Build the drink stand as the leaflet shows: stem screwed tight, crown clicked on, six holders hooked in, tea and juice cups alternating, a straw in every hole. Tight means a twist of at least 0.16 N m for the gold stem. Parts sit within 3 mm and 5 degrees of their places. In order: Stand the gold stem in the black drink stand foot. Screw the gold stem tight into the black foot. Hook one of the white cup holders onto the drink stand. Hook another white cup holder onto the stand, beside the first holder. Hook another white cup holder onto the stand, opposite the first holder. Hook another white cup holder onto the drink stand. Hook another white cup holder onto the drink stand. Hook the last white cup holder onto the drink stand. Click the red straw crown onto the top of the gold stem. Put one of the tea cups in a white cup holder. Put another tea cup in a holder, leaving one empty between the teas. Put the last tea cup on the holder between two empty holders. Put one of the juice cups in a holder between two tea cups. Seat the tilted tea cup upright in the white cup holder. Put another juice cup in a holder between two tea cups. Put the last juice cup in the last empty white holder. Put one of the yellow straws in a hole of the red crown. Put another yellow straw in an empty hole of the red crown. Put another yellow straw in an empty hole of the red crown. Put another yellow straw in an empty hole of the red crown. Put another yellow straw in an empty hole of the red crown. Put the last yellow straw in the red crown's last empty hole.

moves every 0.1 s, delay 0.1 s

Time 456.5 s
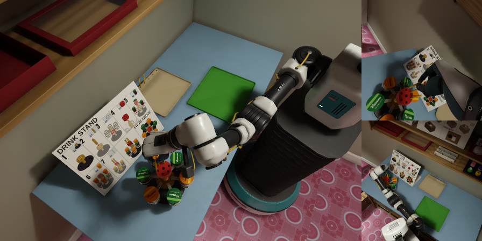C558 R478657313491600501401490505000t515538624i516555626m507544566r490542559l478541553e562655349

R501500501499500495500
R501502501
R502504500
R502504500
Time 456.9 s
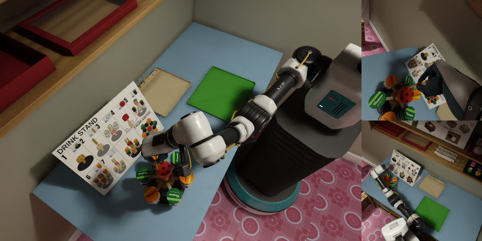C558 R478658313496600500400496505000t515538624i516555626m507544566r490542559l478541553e561653349

R502504500
R502505499
R501505499
R501504498
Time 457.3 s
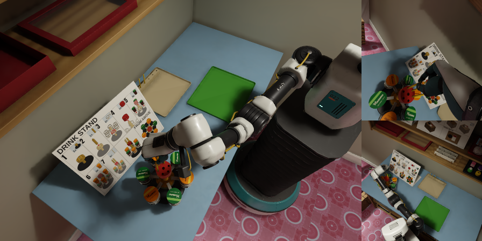C558 R478661313495600500400495505000t515538624i516555626m507544566r490542559l478541553e562655350

R501503498
R501503498
R501503498
R501504499
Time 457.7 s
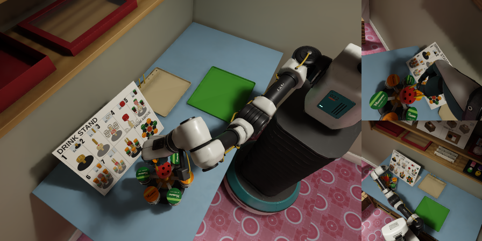C558 R478663312495600500400496505000t515538624i516555626m507544566r490542559l478541553e562656350

R501503499
R501503500
hold
R502500501
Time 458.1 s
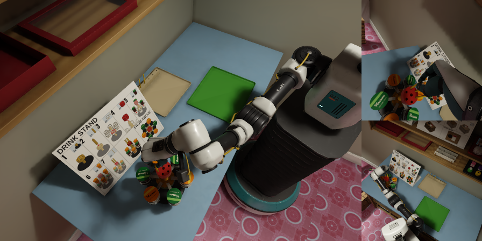C558 R477665311496600500400496505000t515538624i516555626m507544566r490542559l478541553e562657350

hold
R503500502
R503499503
R503499503
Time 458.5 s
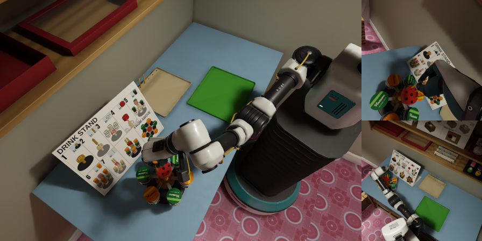C558 R477665312495600500400495505000t515538624i516555626m507544566r490542559l478541553e562658350

R501499499
hold
hold
hold
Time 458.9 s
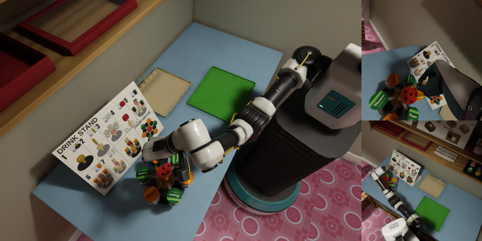C558 R477665312495600500400495505000t515538624i516555626m507544566r490542559l478541553e562658350

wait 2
R503499502
R503499503
hold
R502499501
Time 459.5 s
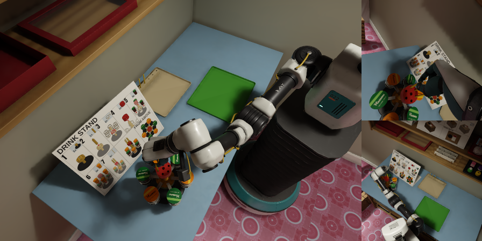C558 R478665312495600500400495505000t515538624i516555626m507544566r490542559l478541553e562658350

hold
hold
Rt499497500i500501500
hold
Rt500496500
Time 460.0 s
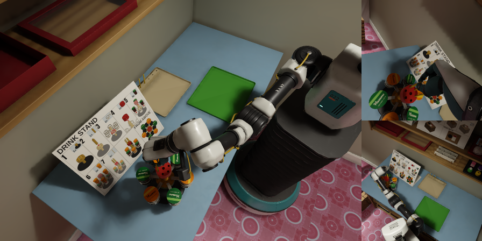C558 R478665312495600500400495505000t515538624i516555626m507544566r490542559l478541553e562659350

Rt500497500
Rt500499500i500501500
Rt500501500
hold
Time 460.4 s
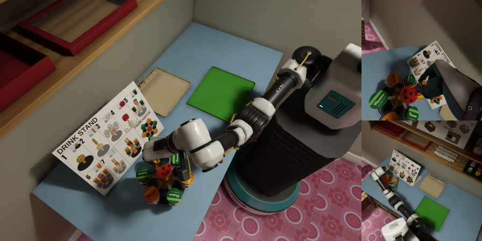C558 R478666312496600500400496505001t515534624i516556626m507544566r490542559l478541553e562659350

hold
hold
hold
hold
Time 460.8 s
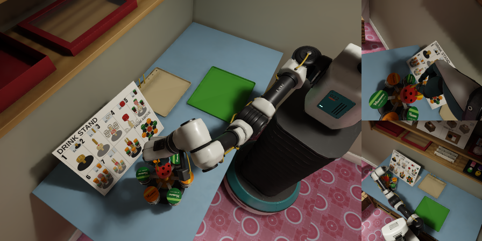C558 R478665312496600500400496505000t515535624i516556626m507544566r490542559l478541553e562659350

R502487501500500501500t500496500i499506500m500500505r500499504l500499504
R502476503
R502471515500500502500r500500504
R501478530499501502500m499500502r500500502l500500502
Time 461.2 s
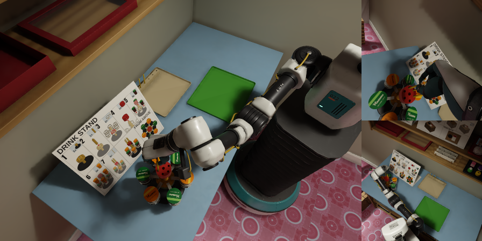C558 R478661313495600500400495505005t515532624i516561626m507544570r490541562l478540556e562657350

R500491545499502502500m499500502r500500502
R500503553499502502500m500500502
R500511557499502502500r500499501l500500501
R500511558499502502500m500499501r500499501
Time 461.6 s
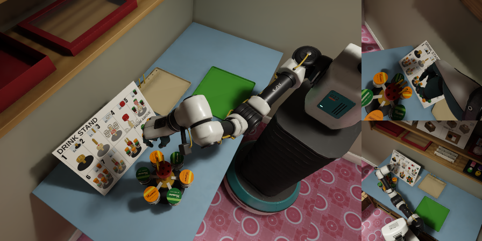C558 R477657328492600498401492507007t515531624i515562626m506544573r490541565l478540558e558664356

R499511557500503501500l501499501
R498511557500504500500m500500501
R497511557500506500500
R496511557501507500500
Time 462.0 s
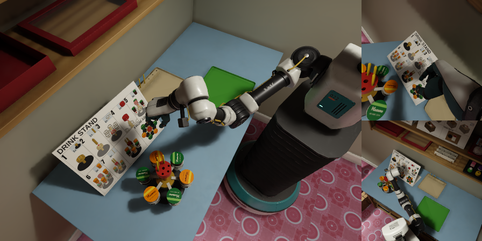C558 R476663351490599498401490511006t515531624i515562626m506543574r490540566l479539559e553676372

R496512556501508500500
R495512557501509499500
R494511557502509499500
R494511557502510499500
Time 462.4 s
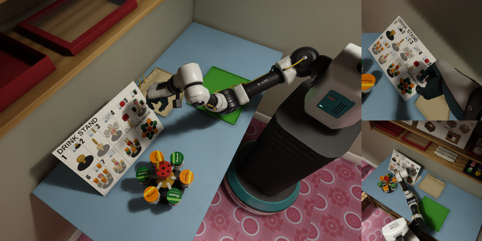C558 R474668374490599499403490521007t515531624i515562626m506544574r490540566l479539559e549683393

R493512556502510500500
R492513556502510500500
R490514554502508500500
R488516553501507500500
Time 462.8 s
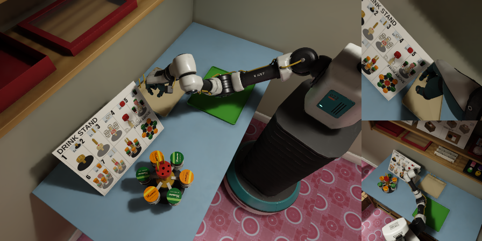C558 R470674397491600503406490534007t515531624i515562626m506544574r490540566l479539559e549683417

R484518551501506500500
R481520549500505500500
R477522546
R475524545
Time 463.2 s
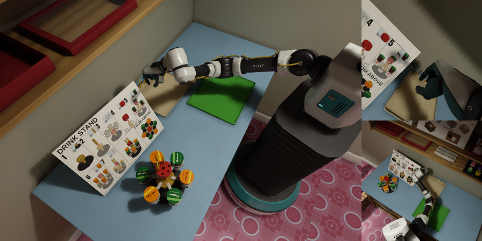C558 R464682418492600505410490542007t515531624i515562626m506544575r490540566l479539559e552676440

R472526542
R470527540500498501500
R470526536
R472524533500497501500
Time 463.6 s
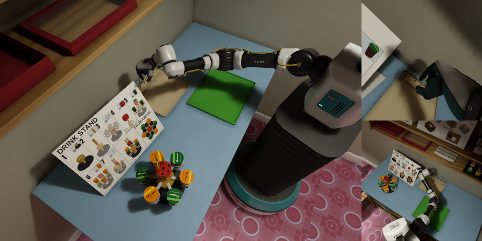C558 R452693435492600505410491542007t515531624i515563626m506544575r490540566l479539559e553672445

R477521527
R483517521500498501500
R490511514
R494506508
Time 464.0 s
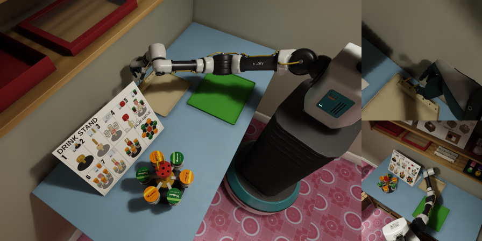C558 R442702447492600503409491540007t515531624i515563626m506544575r490540566l479539559e549672437

hold
hold
R502498499
hold
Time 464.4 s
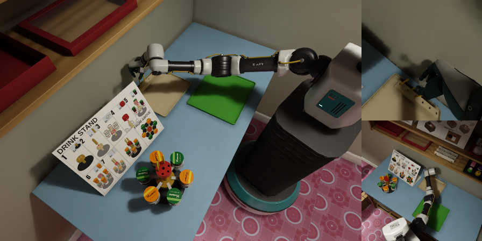C558 R440704449491600504408491539007t515531624i515563626m506544575r490540566l479539559e547671434

hold
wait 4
R504497499
hold
hold
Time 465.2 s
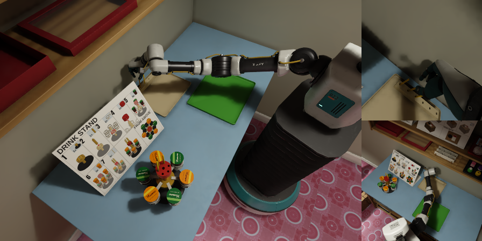C558 R440704449491600504408490539007t515531624i515563626m506544575r490540566l479539559e547672434

hold
R506504500
R509508500500499500500
R509511501
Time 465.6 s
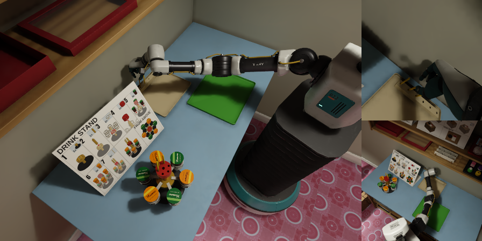C558 R441705449491600504408490539007t515531624i515563626m506544575r490540566l479539559e548672435

R506509501
R504508500
R503505499
R502502499
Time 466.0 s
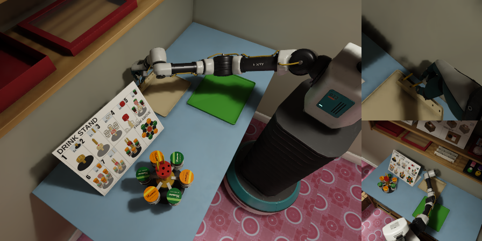C558 R442710449491600504408490538007t515531624i515563626m506544575r490540566l479539559e550674438

R502499500500500501500
hold
hold
R503498500
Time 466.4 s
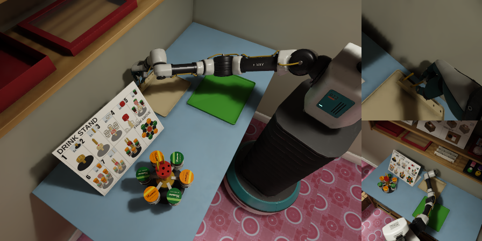C558 R442710449491599504408490538007t515531624i515563626m506544575r490540566l479539559e551675438

hold
hold
R502497500
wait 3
R504498502
R505498504
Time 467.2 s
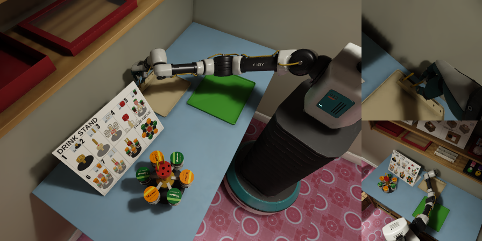C558 R442710449490599504408490538007t515531624i515563626m506544575r490540566l479539559e551675439

R504497504
R503497502
hold
hold
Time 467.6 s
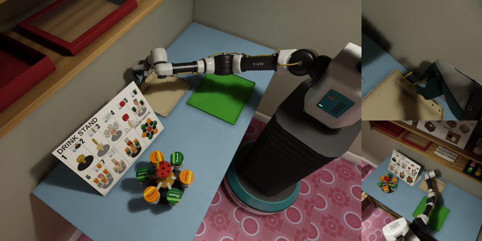C558 R443710450490599504408490538007t515531624i515563626m506544575r490540566l479539559e551674440

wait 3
Rt500504500i500494500
hold
Rt500504500i501494500
Rt500504500i501494499
Ri501494499
